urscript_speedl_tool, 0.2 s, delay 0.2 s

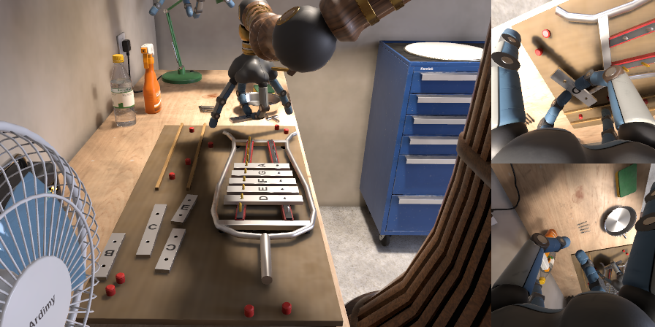R -172 190 1505, 0 100 0, 53 0 -85, 23, tips 0 -21 179, 146 0 158, 0 21 179, -137 0 165. L 19 429 1168, -1 100 0, 45 1 -90, 18, tips 0 18 163, 122 0 175, -1 -20 163, -118 0 176. Base. Camera 499, 0 44 90, 100 0 0

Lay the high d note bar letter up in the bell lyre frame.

speedl(in_tool([0.000, 0.000, 0.000, 0.00, 0.00, 0.00]), a=5) # right
rq_move(226) # right
set_thumb([0.000, 0.000, 0.000]) # right
set_index([0.000, 0.000, 0.000]) # right
set_middle([0.000, 0.000, 0.000]) # right
set_ring([-0.015, 0.000, -0.011]) # right
speedl(in_tool([-0.020, 0.212, -0.010, 0.01, 0.01, 0.65]), a=5) # left
rq_move(251) # left
set_thumb([0.000, 0.000, 0.000]) # left
set_index([-0.006, 0.000, 0.000]) # left
set_middle([0.000, 0.000, 0.000]) # left
set_ring([0.000, 0.000, 0.000]) # left
set_base([0.000, 0.000, 0.00])
